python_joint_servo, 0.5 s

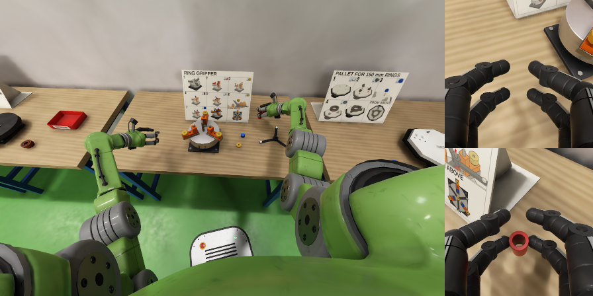R joints 30 35 40 6 68 -66 34, 752 -397 93, 71 32 -62, 41 -91 0, 16, tips 18 -16 147, 18 16 146, -18 18 147, -18 -18 147. L joints 20 -17 93 17 67 -81 49, 641 228 141, 61 -46 -64, -60 -80 0, 19, tips 18 18 147, 18 -18 147, -18 -18 147, -18 18 146. Torso joints 746. Base. Camera 104 -16 730, 55 -11 -83, -21 -98 0
right.servo_j([0.518, 0.615, 0.690, 0.108, 1.179, -1.154, 0.601])
right.gripper.move(0.016)
right.move_thumb(0.018, -0.016, 0.147)
right.move_index(0.018, 0.016, 0.146)
right.move_middle(-0.018, 0.018, 0.147)
right.move_ring(-0.018, -0.018, 0.147)
left.servo_j([0.350, -0.291, 1.631, 0.305, 1.171, -1.411, 0.849])
left.gripper.move(0.019)
left.move_thumb(0.018, 0.018, 0.147)
left.move_index(0.018, -0.018, 0.147)
left.move_middle(-0.018, -0.018, 0.147)
left.move_ring(-0.018, 0.018, 0.146)
torso.move(0.746)
base.move(0.000, 0.000, 0.000)

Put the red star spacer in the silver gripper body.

right.servo_j([0.444, 0.341, 0.879, 0.358, 1.142, -1.272, 0.791])
right.move_thumb(0.018, -0.017, 0.146)
right.move_index(0.018, 0.016, 0.147)
right.move_middle(-0.018, 0.010, 0.144)
right.move_ring(-0.018, -0.010, 0.144)
left.servo_j([0.351, -0.288, 1.616, 0.286, 1.170, -1.383, 0.815])
left.gripper.move(0.020)
left.move_middle(-0.018, -0.018, 0.146)
torso.move(0.758)
